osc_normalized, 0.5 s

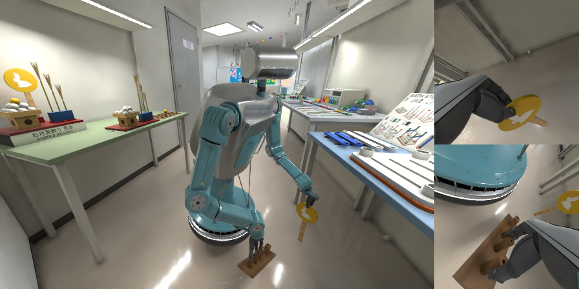R 342 -178 263, 14 -42 -90, -4 90 -43, 78, tips 16 4 125, 22 98 127, 5 96 126. L 473 252 336, 0 -4 -100, -29 -96 4, 3, tips 15 -38 124, 20 -56 126, 4 -57 125. Base. Camera 545 -674 1036, -61 71 -37, 76 65 -1

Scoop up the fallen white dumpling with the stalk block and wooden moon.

[0.000, 0.000, 0.000, 0.000, 0.000, 0.000, -0.32, 0.000, 0.000, 0.000, 0.000, 0.000, 0.000, 0.000, 0.000, 0.000, 0.006, -0.001, -0.119, -0.017, 0.016, 0.001, 1.00, -0.009, 0.005, 0.004, 0.000, 0.000, 0.000, 0.000, 0.000, 0.000, 0.000, 0.000, 0.000]
